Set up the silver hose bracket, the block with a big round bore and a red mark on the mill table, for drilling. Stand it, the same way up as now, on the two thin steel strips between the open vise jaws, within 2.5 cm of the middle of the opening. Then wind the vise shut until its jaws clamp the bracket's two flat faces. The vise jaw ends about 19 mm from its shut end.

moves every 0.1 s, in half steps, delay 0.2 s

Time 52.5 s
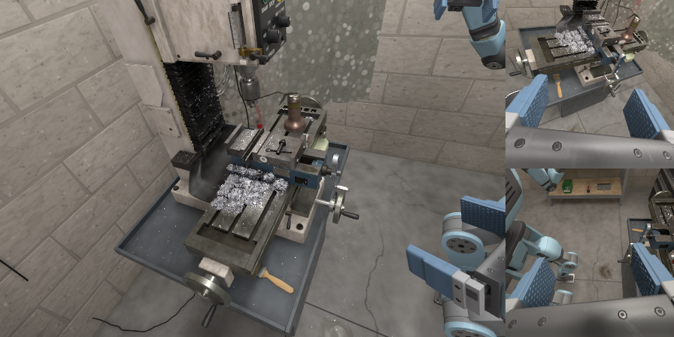C544 R618561433471539413404490527094e698616488 L544575297450538578583495556094e624633227

hold
L501500502
L499498507503502501500
L497494520507506505500e495502507
L495490532513512507500e490504510
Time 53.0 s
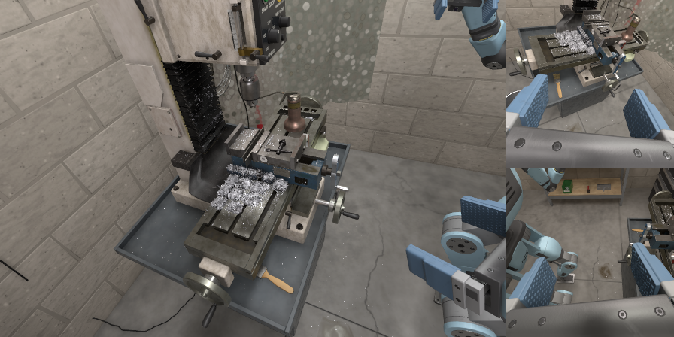C544 R618561433471539413404490527094e698616488 L544575297450538578583495556094e624633227

L494484544518514508500e486504517
L494478556524516510500e483506523
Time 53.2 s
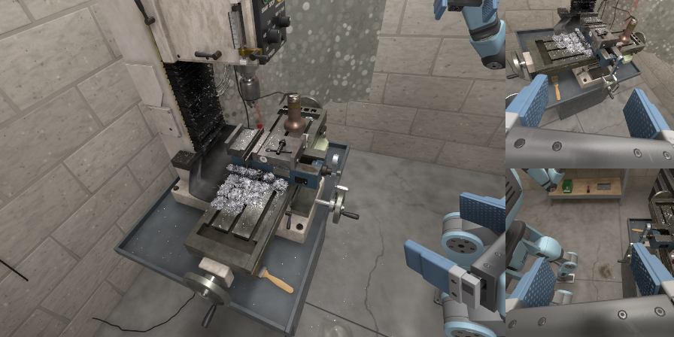C544 R618561433471539413404490528094e698617488 L544574300452533581585495553094e623634229

L495474566529520512500e480508527
L493470572534520513500e476508531
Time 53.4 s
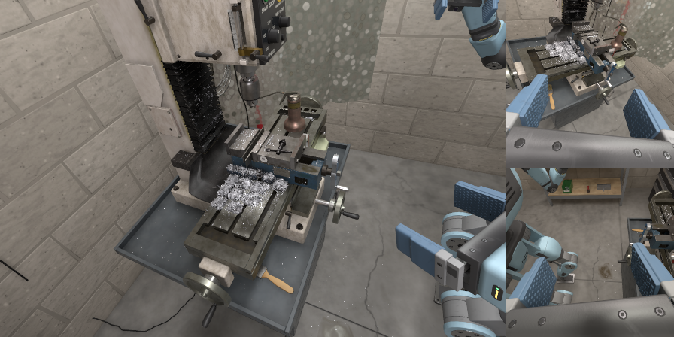C544 R618561433471539413404490528094e698616488 L543572306456525586588494547094e621634231

L492462577539518513500e474508537
L492458582542518511500e470506541
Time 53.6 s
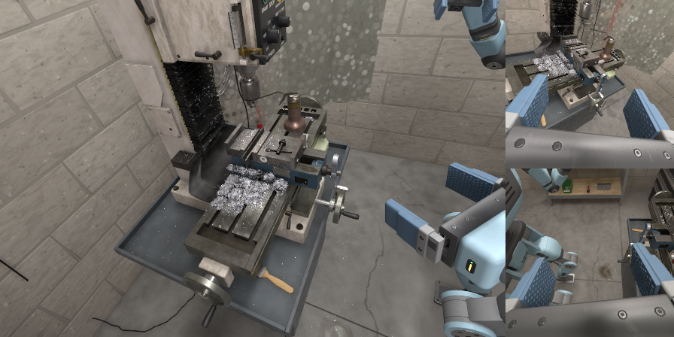C544 R618561433471539413404490528094e698617488 L543569314462513591592493539094e618635234

L491456584544516510500e467506545
L488456584548510508500e465506549
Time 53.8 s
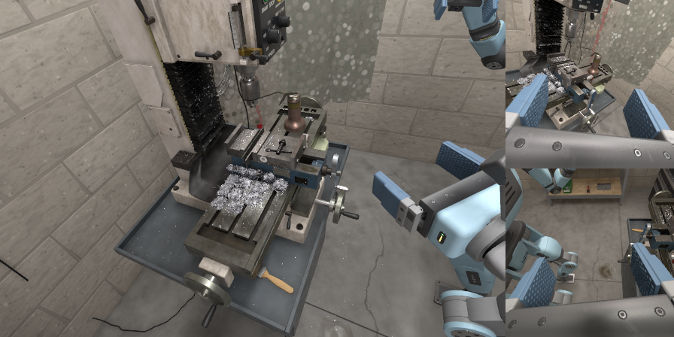C544 R618561433471539413404490528094e698616488 L542566320466501594594492534094e616636237

L483456586549506503500e462504552
L479462587550502496500e460500556
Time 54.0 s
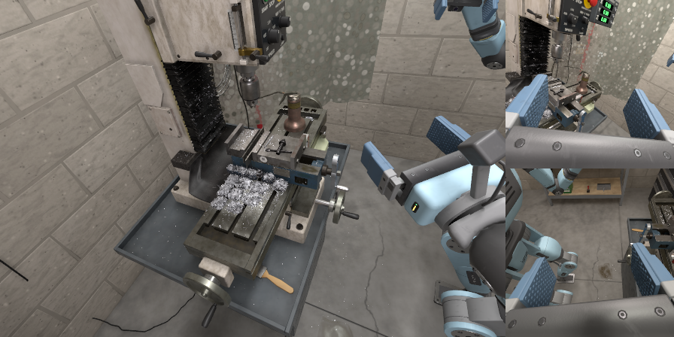C544 R618561433471539413404490527094e698616488 L541561330473484595596491526094e612636242

L473470589547498490500e460498556
L469484594540492485500e457494560
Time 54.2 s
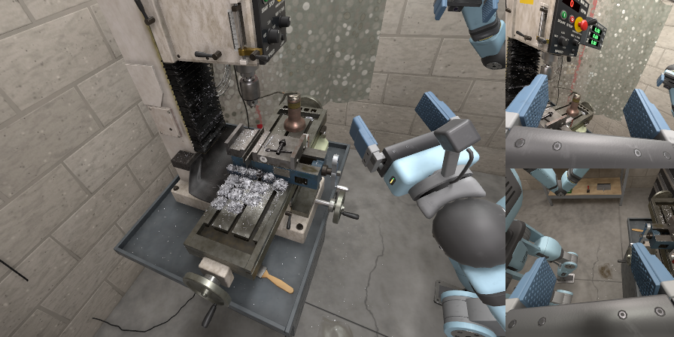C544 R618561433471539413404490528094e698616488 L538555342476462589597486521094e606637250

L467498599532488478500e457490560
L468514606524484473500e457486560
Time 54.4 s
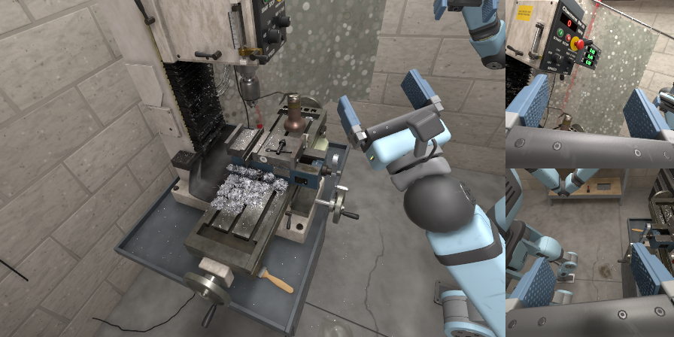C544 R618561433471539413404490528094e698616488 L536553349474451583596480519094e603636254

L471530611512480468500e454482559
L476550615500478466500e455478556
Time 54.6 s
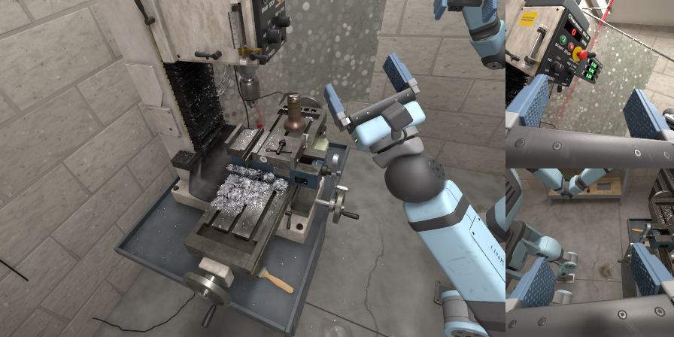C544 R618561433471539413404490528094e698616488 L532552363464442573592468520094e596635264

L484566618491478466500e455474556
L493580617481478465500e456470553
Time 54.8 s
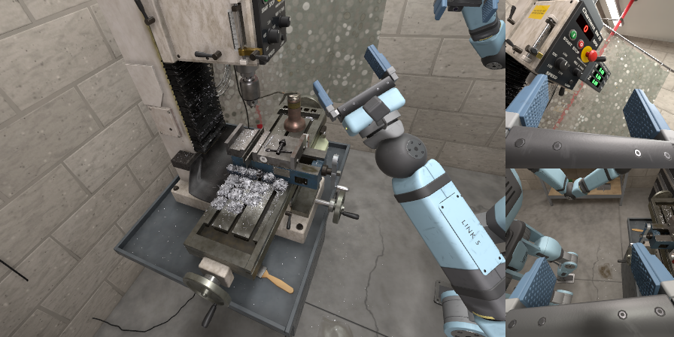C544 R618561433471539413404490528094e698616488 L528556376451445568586456526094e592633271

L504592609471478468500e457466551
L513602600461480471500e460466549
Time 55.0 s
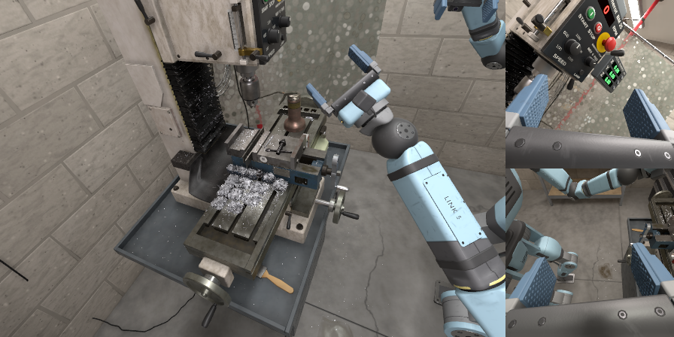C544 R618561433471539413404490528094e698616488 L527562386442452566579449533094e589631274

L520606587454482475500e462466548
L525604571452482478500e466466546
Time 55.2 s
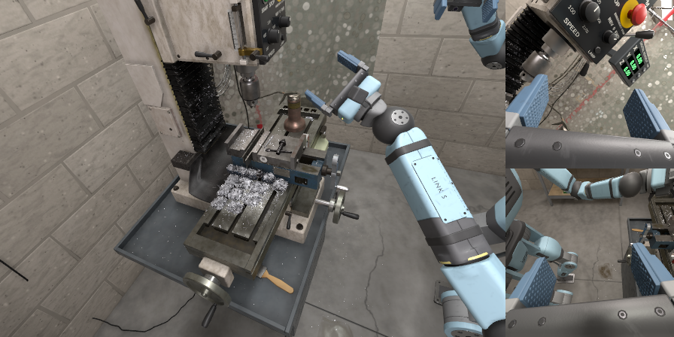C544 R618561433471539413404490527094e698616488 L528575401429471564567443548094e583626283

L528602555449484482500e471466543
L529596541449486485500e474466539
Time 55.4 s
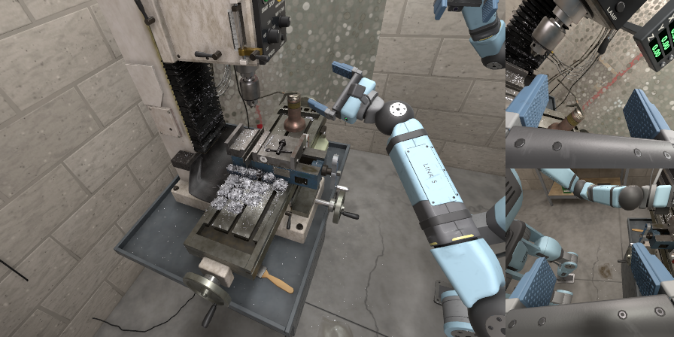C544 R618561433471539413404490528094e698616488 L530587410423489562558448563094e579623289

L528588526450488488500e476470536
L525578514452488492500e480472531
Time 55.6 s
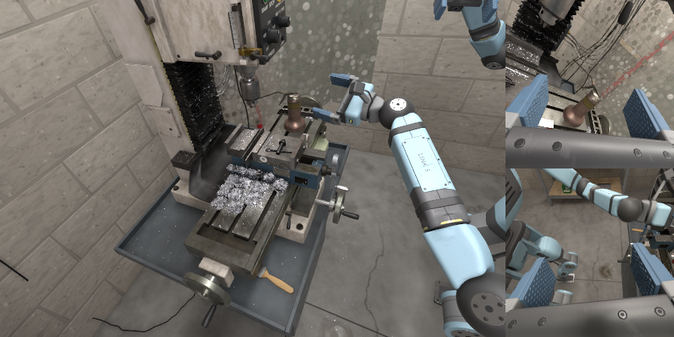C544 R618561433471539413404490527094e698616488 L533598416419506558550458575094e577619293

L522568506456490494500e483474527
L519554501463492495500e486478524
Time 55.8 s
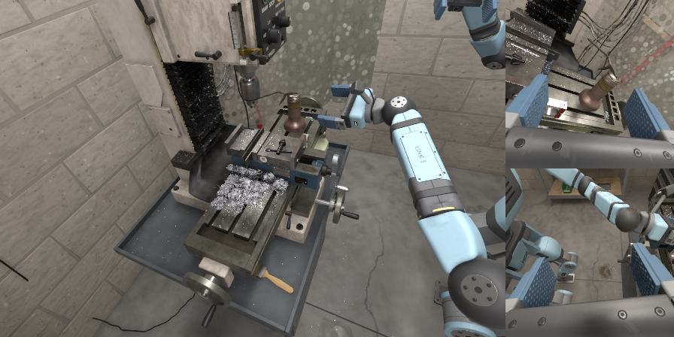C544 R618561433471539413404490528094e698616488 L536608418416520551545471584094e574616297

L514544497469492497500e490482519
L511534494476494497500e492486515
